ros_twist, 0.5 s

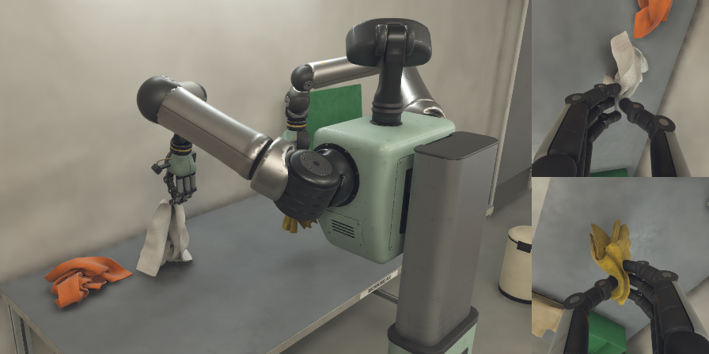R 494 -214 268, -1 0 -100, 78 63 0, 8, tips 0 -11 143, 23 11 145, 0 15 147, -23 9 145. L 631 141 248, 20 0 -98, 98 4 20, 4, tips 0 7 143, 23 -8 145, 0 -15 147, -23 -4 144. Base. Camera -531 963 814, 66 -67 -34, -71 -70 2

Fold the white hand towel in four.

right_twist: {linear: {x: 0.000, y: 0.000, z: 0.000}, angular: {x: 0.00, y: 0.00, z: 0.00}}
right_gripper: {position: 0.000}
right_thumb: {thumb_x: 0.000, thumb_y: 0.000, thumb_z: 0.000}
right_index: {index_x: 0.000, index_y: 0.000, index_z: 0.000}
right_middle: {middle_x: 0.000, middle_y: 0.000, middle_z: 0.000}
right_ring: {ring_x: 0.000, ring_y: 0.000, ring_z: 0.000}
left_twist: {linear: {x: -0.018, y: -0.007, z: 0.143}, angular: {x: 0.00, y: -0.29, z: 0.00}}
left_gripper: {position: 0.000}
left_thumb: {thumb_x: 0.000, thumb_y: 0.000, thumb_z: 0.000}
left_index: {index_x: 0.000, index_y: 0.000, index_z: 0.000}
left_middle: {middle_x: 0.000, middle_y: 0.000, middle_z: 0.000}
left_ring: {ring_x: 0.000, ring_y: 0.000, ring_z: 0.000}
cmd_vel: {linear: {x: 0.000, y: 0.000}, angular: {z: 0.000}}
